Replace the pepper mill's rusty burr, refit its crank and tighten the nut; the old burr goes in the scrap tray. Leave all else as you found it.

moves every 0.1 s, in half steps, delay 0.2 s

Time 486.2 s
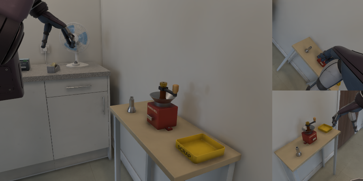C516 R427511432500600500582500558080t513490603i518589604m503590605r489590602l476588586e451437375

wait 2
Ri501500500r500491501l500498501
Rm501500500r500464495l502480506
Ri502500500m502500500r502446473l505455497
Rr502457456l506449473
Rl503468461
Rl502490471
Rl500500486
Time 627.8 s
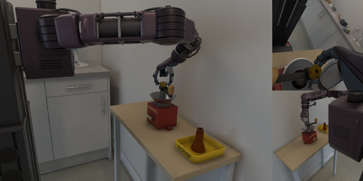C516 R530550448500600500412500548039t513513604i520565605m506565605r492534555l482533550e520495384

hold
Rt500505500i500495500m500495500
Rt500504500i500495500m500495500
Rt500501500i500495500m500495500
Rt500499500i500499500m500495500
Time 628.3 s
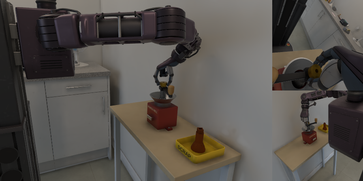C516 R530550448500600500412500548029t513518604i520560605m506560605r492534555l482533550e520495384

Rt500506499i500497499m500498499
Rt501516496i499493498m499494497r500500498l500500498
Rt502522494i499491497m499492496
Rt501517496i499492498m500493497r500500497
R497498500500514500500t502517496i499491498m500492498l500500498e498492487
R497498500500554500500r500500498
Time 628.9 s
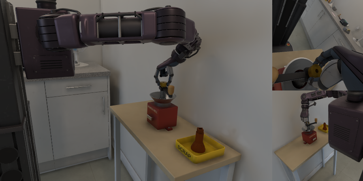C516 R530550448500600500412500548024t513520604i520557605m505557605r492534553l482533548e520495384

R499498501500594500500t502518495m500492497r500500498l501500498e483476423
R497498500501614499500t502519495i498491498m500492497r500500498l501501498
R497498500501612499500t502520494i498489497m500491496r500500498
R499498501500598500500t503522493i498488497m499489496r500500498l500500498e478448459
R497498503500582500500t504523492i498487496r500500498l500500498
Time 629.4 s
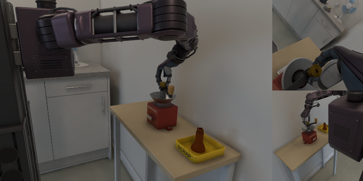C516 R530550448500600500459501591024t512520604i520557605m505557605r492534550l483534546e516489368

R497498503500572500500
R497498500500566500500r499501499l500501499e485432516
R496498502500562500500e492468506
R496500502500560500500e502516491
R496498502500562500500e509544484
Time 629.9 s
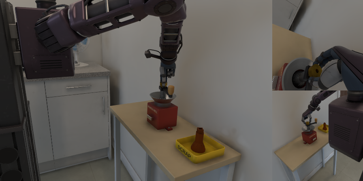C516 R530550448500600499525501597024t512521604i520557605m504557605r492534548l482534543e513474369

R499498501500582500500t505523493r500501499l500500499
R499498501500604500500
R497498503501618499500e521502570
R497498503501620499500e513466606
R497498503499620499500e497432632
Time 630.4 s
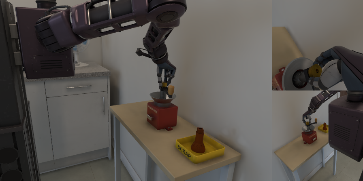C516 R530550448499600500583501556024t511521604i520557605m504557605r491535547l482535543e516481374

R497498503497620500500e477420646
R496498502497620500500e460426644
R497498500499620499500e455448631
R497498500499620499500t506523492m500488495r500501500e462474608
R497496503499614499500e476500581
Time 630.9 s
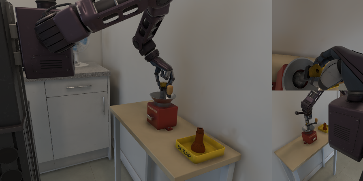C516 R530550448499600501590501457024t511521604i520557605m504557605r491536547l482535542e510464408

R497496503499578501500
R497498503499534501500
hold
hold
R497498503501498501500t504519495i498490498m500491497
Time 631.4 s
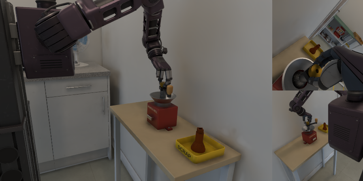C516 R530550448501600500545500411024t512520604i520557605m504557605r492536547l482535542e508465418

R497498503501488501500t502507499i499496499m500496499
R497498503499454501500t500499500i500501500m500501500e495484488
R497498503499416501500t500497500i501503500m500503500
R496498502499394501500t500496500i500505500m500505500e504480447
R496500502499392501500t500493500i500507500m501507500r500500502l500500502e514490427
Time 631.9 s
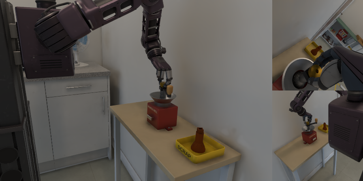C516 R530550448501600500563500422027t512518605i520558605m504558605r492536547l482535542e507462415

R496500502500392500500t500495500i500505500r500498505l500499502e526510405
R496500502500392500500t500498500m501503500r500499503l500498505e536538379
R497500500500390500500r500498505l500499503e538566359
R500500500501392499500r500499504e527586353
R500498500501392499500r500499504l501500501e511588362
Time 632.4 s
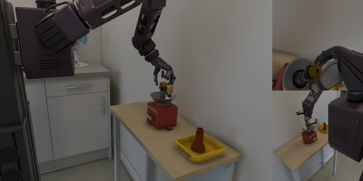C516 R529550449499600499600501508040t512513604i520565605m505565605r492535551l482533546e514467389

R500498500500394500500l501500501e496564394
R501498501500404500500l500500501
R500500503501416501500l500500501
R500500503501424501500l500500501
R501498501501430499500l500500501e498506487
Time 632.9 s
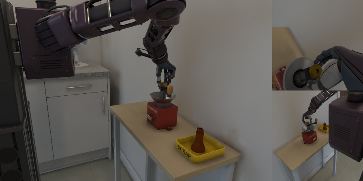C516 R529550448500600499555501583039t512513605i520565605m505565605r492534555l482533548e514478367

R501498501501434499500l500500501e506542484
R500500500500432500500l500500501
R497500500500420500500
R496500502500406500500
R495500503500396500500e523548550
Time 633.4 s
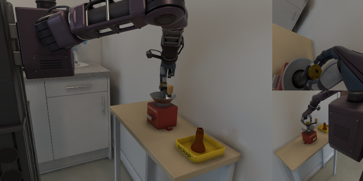C516 R530550448500600499497501600039t512513605i520565605m505565605r492534555l482533549e515487366

R497498503500392500500
R497498503501390501500e519516581
R494500500500390500500e515488597
R494500500501420499500e507470576
R497498500500464497500
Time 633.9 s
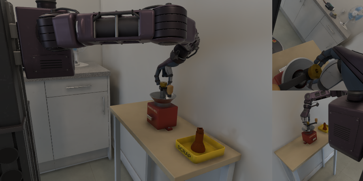C516 R530550448499600500418499558039t512513605i520565605m505565605r492534555l482533549e520494383

R499498499499490499500
hold
hold
Rt500505500i500495500m500495500
hold
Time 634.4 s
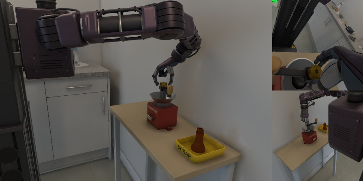C516 R530550448500600500406499534039t512513605i520565605m505565605r492534555l482533549e520491388

Rt500505500i500495500m500495500
Rt500505500i500494500m500494500
Rt501500500i500495500m500495500
Rt500499500i500494500m500494500
Rt501508498i499496499m500496498
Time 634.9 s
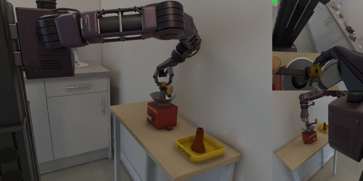C516 R530550448500600500406500535028t512518605i520558606m505559606r492534555l482533549e520491388

Rt502521495i499492498m500493497r500500498l501500499
Rt503530490i498488496m500489495l501500498
Ri498487496m499487495r500500497
R496498502500512500500t502529490i498485495m499485494l500500498
R496498502500550500500t502528490r500500498l500500498
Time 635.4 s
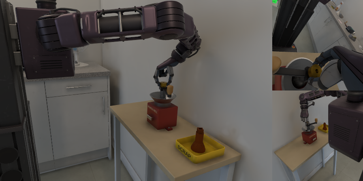C516 R530550448500600500406500535024t513520604i520557606m505557605r492534554l482533548e520491388

R496498502500586500500m500487494r500500498e489480428
R497498500500604500500t504529489r500500498l501501498
R497500500500608500500
R497500503501608499500r500500498l500500498
R497498503501600499500
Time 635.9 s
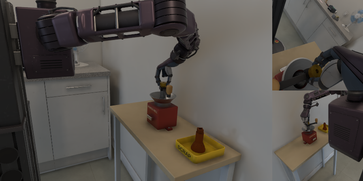C516 R530550448500600500442500582023t510520604i521556605m504556605r492534551l482534545e517487373

R497498503501576501500
R497498503501554501500t507528490r500501499l500501499
R497498503500544500500
R497498503499542499500e485440535
R496498502499542501500e491470516
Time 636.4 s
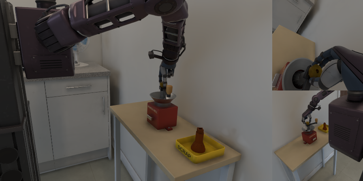C516 R530550448500600500508500600023t510520604i521556605m504557605r492534549l482534543e512471372

R496500502500546503500r500501499e501510487
R497500503500552500500e511546470
R497498503501554499500e514558470
R497498503501558499500e516564479
R499498504500576500500t508528490i496485495m500486495r499501499e520562502
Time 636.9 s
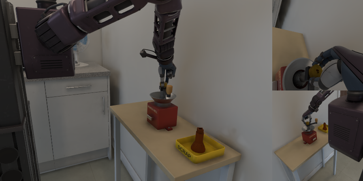C516 R530550448499600500546500589023t510520604i521556605m504557605r492535548l482535543e513473370

R500498503500596500500
R499498501500606500500e518504570
R497498503499608499500e510464600
R497498503499608499500e494434624
R497498503499604499500e477424630
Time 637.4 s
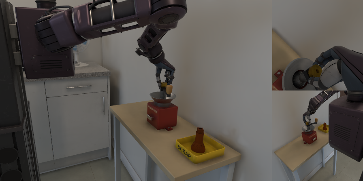C516 R530550448499600501594501533023t512520604i519556605m504556605r491536547l482535543e517478381

R499498501499584499500e470436608
R497498500499560499500e470454578
R497498500499548501500e473466559
R496498499499544501500e479480551
R496498499500542500500
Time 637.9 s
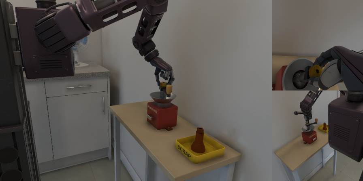C516 R530550448500600501593500463023t511520604i520556605m504557605r491536547l482535543e511464405

R494498497500542500500
R494498497499544501500t510528490
R494498497499540501500e493502526
R493498499500526500500
hold
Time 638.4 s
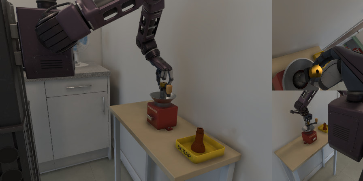C516 R530550448500600500573500432023t509521604i520556605m505557606r491536547l482535543e509464413

hold
Rt509522493i498488496m500489495
R494498497499498501500t503508499i499496499m500496499
Rt500499500i500501500m500501500
R494496497500498500500t500497500i499503500m500503500
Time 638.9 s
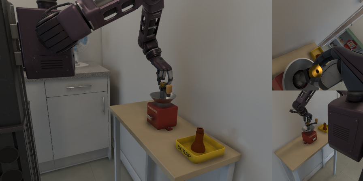C516 R530550448500600501568500427023t509520604i521556605m505557606r491536547l482535543e508463414

R494496500500496500500t500496500i499505500m500505500
R496492502500494500500t502485499i499516499m500515499r500499504l500500501
R499468501500486500500t503481500i499521499m500519500r500499503l500499505
R494438500500476500500t503485500i500515500r500498506l500499504
R476416494499468499500t502493500r500500503l500499502e463430464
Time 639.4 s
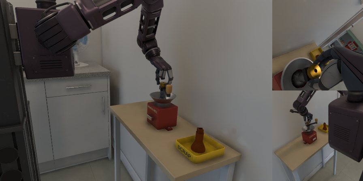C516 R529549448500600501571500430045t510510604i520568606m505568605r491535549l482535544e508462412

R454410488499464499500r500500503l500500501e444414461
R432418482500464500500r500500502l500500501e431412460
R422430479499466501500e431422457
R430446480499472501500r500500502l501500501e444444461
R445462486499480501500l501500501
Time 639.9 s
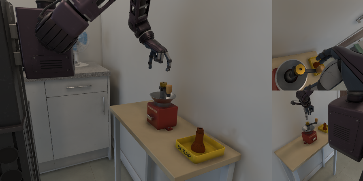C516 R520529445500600501588500453067t513500604i520579606m505579606r491534554l481534548e494442401

R468480493499488501500r500500501
Rl500500501
hold
hold
hold
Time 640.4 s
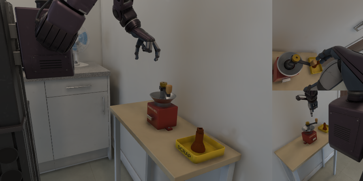C516 R510522442500600500594500465067t513500604i520579606m505579606r491534555l482533549e489437397

hold
hold
R499500501
hold
hold
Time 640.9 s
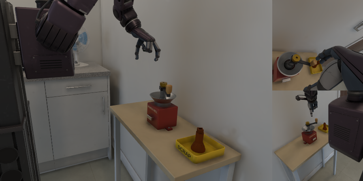C516 R510522442500600500594500465067t513500604i520579606m505579606r491534555l482534549e489437397

hold
hold
hold
hold
hold
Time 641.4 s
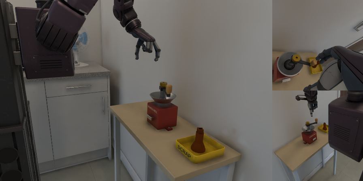C516 R511522442500600500594500465067t513500604i520579606m505579606r491534555l482534549e489437397

done
